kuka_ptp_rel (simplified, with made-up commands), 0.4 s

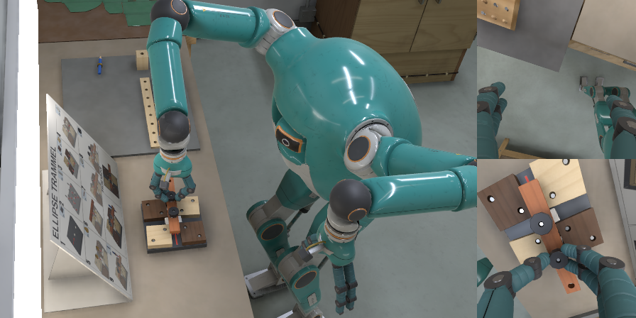R joints 139 36 -103 90 116 -70 110, 489 30 67, 0 0 -100, 81 -59 0, 14, tips 0 -16 145, 12 14 146, -12 16 147. L joints 68 132 -30 107 -53 95 -77, 353 463 238, 0 0 -100, 0 -100 0, 126, tips 0 75 145, 12 -74 147, -12 -74 147. Torso joints 376. Base. Camera 929 986 1339, -37 -57 -73, -89 46 9

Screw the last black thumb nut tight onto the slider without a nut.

R: PTP_REL {A1 0.80, A2 -0.21, A3 -1.04, A4 0.06, A5 0.80, A6 0.85, A7 11.17}
R: GRIP(0.3)
